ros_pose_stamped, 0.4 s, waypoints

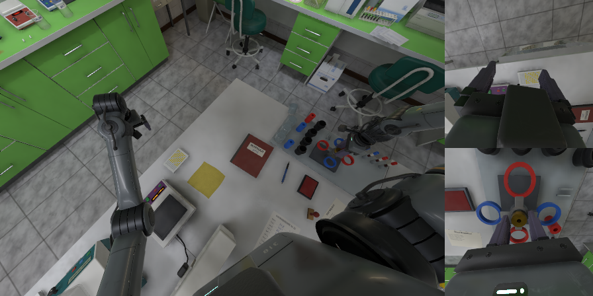R 136 -659 125, 0 -1 -100, 55 -83 1, 39. L 662 145 228, 14 10 -98, 4 -99 -10, 94. Camera 208 -28 813, 31 -18 -93, -50 -86 0
right_pose: {position: {x: 0.1358, y: -0.6588, z: 0.1250}, orientation: {x: 0.958, y: 0.288, z: -0.004, w: 0.004}}
right_gripper: {position: 0.0390}
left_pose: {position: {x: 0.6625, y: 0.1454, z: 0.2279}, orientation: {x: -0.996, y: -0.016, z: -0.070, w: 0.051}}
left_gripper: {position: 0.0940}

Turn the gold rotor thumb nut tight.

right_pose: {position: {x: 0.1364, y: -0.6588, z: 0.1229}, orientation: {x: 0.857, y: 0.515, z: -0.005, w: 0.002}}
right_gripper: {position: 0.0210}
left_pose: {position: {x: 0.6624, y: 0.1454, z: 0.2280}, orientation: {x: -0.996, y: -0.016, z: -0.070, w: 0.051}}
